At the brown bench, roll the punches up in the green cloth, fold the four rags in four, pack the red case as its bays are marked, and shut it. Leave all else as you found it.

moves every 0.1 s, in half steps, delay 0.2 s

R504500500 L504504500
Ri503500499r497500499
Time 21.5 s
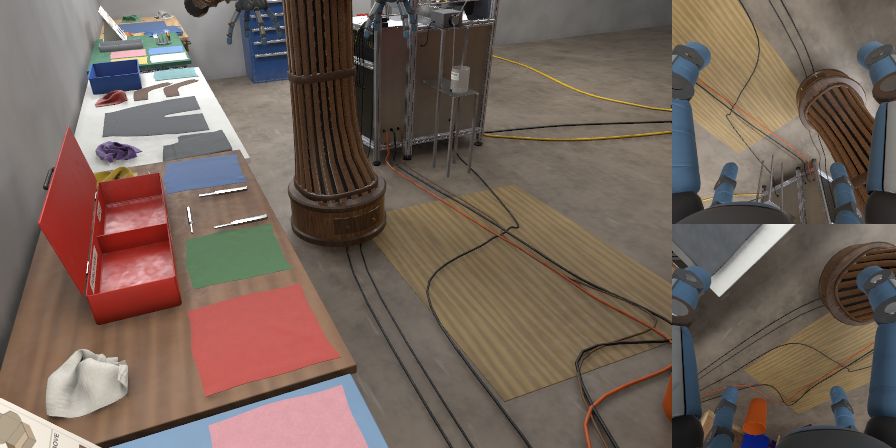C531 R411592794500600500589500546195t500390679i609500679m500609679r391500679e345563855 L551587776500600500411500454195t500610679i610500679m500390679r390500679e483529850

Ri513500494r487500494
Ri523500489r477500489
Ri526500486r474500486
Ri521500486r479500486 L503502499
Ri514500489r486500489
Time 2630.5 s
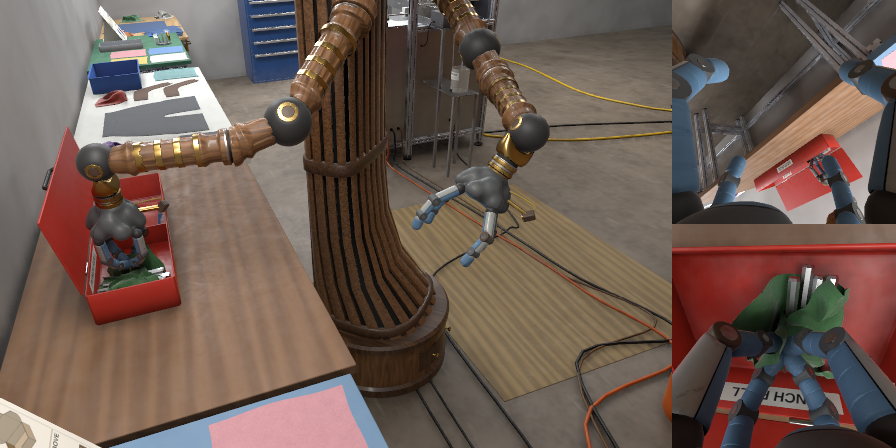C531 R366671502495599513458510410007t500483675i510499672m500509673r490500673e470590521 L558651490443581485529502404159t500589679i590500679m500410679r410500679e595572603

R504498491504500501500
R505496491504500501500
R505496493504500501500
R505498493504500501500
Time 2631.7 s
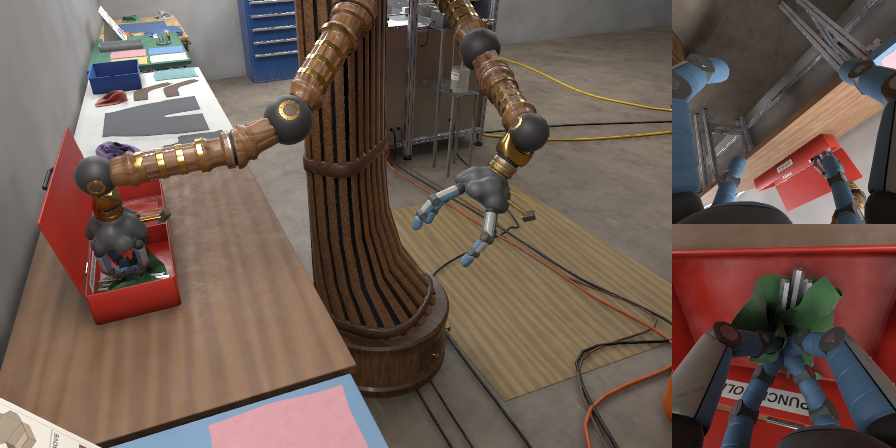C531 R369671496492597523457518411007t500483675i510499672m500509673r490500673e470588519 L558651490443581485529502404159t500589679i590500679m500410679r410500679e595572603

hold
R500498500
hold
hold
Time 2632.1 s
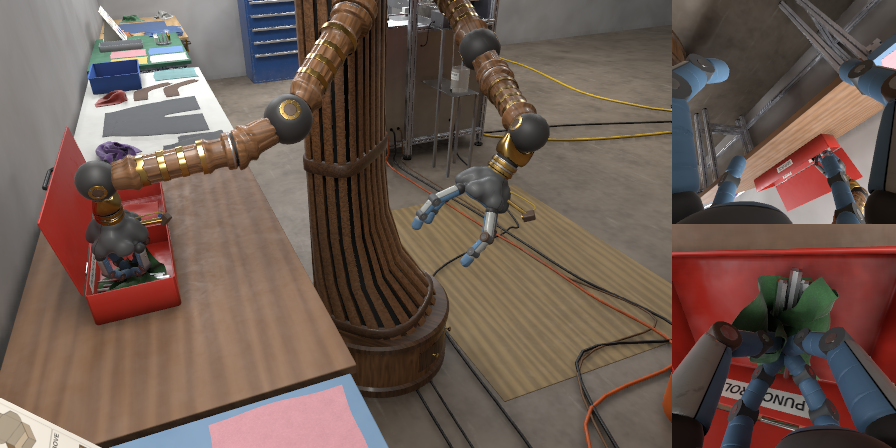C531 R369671495491596526457520412007t500483675i510499672m500509673r490500673e470588519 L558651490443581485529502404159t500589679i590500679m500410679r410500679e595572603

hold
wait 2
R501498503
R503498499502500501500
R504500495
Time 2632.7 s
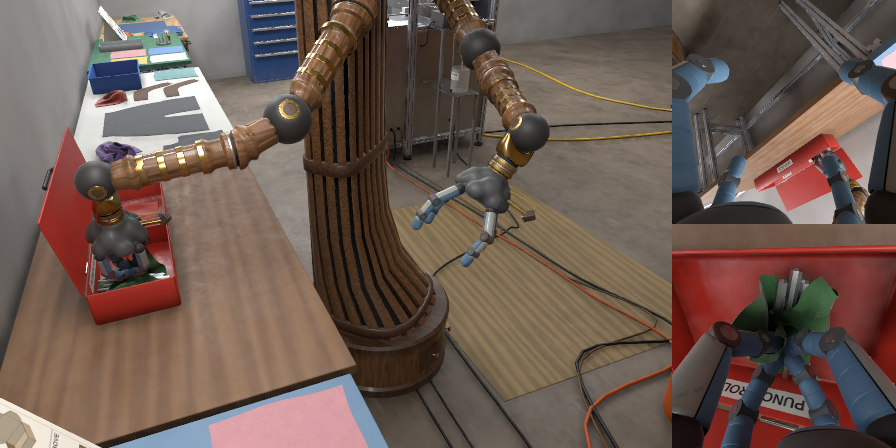C531 R369672495491596526457519412007t500483675i510499672m500509673r490500673e470588519 L558651490443581485529502404159t500589679i590500679m500410679r410500679e595572603

R504502495504500501500
R504502495
R504500495502500501500
R504500495502500501500
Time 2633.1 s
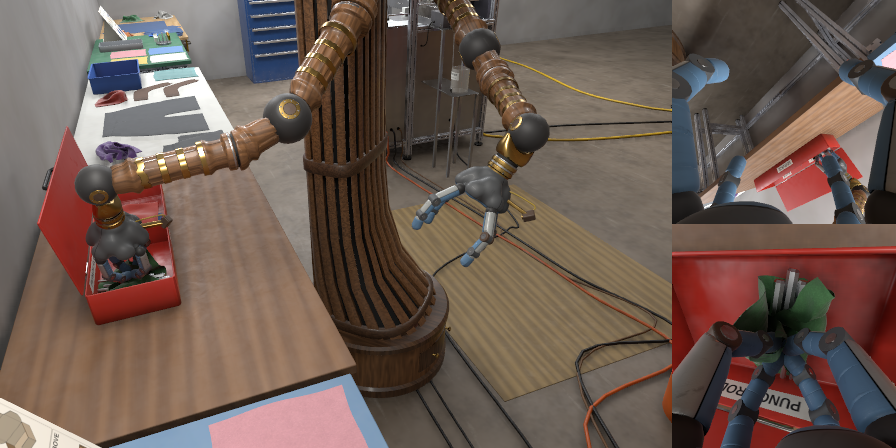C531 R370672493490596528457521412007t500483675i510499672m500509673r490500673e470587519 L558651490443581485529502404159t500589679i590500679m500410679r410500679e595572603

R504502495502500501500
R504502495502500501500
R504502495502500501500
R504502495504500501500
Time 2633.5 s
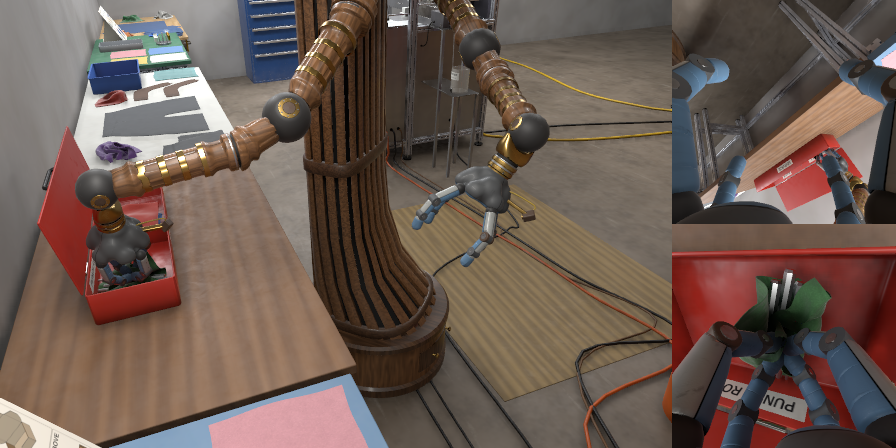C531 R371673492490595529457522413007t500483675i510499672m500509673r490500673e469587519 L558651490443581485529502404159t500589679i590500679m500410679r410500679e595572603

R503502497r518500488
R503502497501500503500
hold
R502498501t500514492
